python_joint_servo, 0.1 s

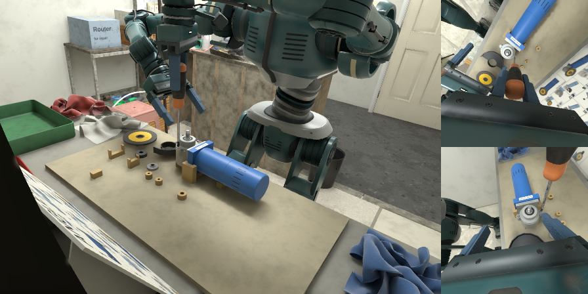R joints 66 68 -80 127 -69 46 -48, 347 -108 136, 0 77 -64, 100 1 0, 110. L joints 104 4 -88 84 -76 94 -165, 419 -61 245, 0 0 -100, 91 42 0, 29. Torso joints 422. Base. Camera 875 406 438, -71 -52 -47, -62 78 7
right.servo_j([1.158, 1.194, -1.392, 2.208, -1.204, 0.803, -0.841])
right.gripper.move(0.110)
left.servo_j([1.824, 0.067, -1.537, 1.461, -1.328, 1.649, -2.874])
left.gripper.move(0.029)
torso.move(0.422)
base.move(0.000, 0.000, 0.000)

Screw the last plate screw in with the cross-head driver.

left.servo_j([1.859, 0.068, -1.566, 1.457, -1.291, 1.629, -2.601])
left.gripper.move(0.000)
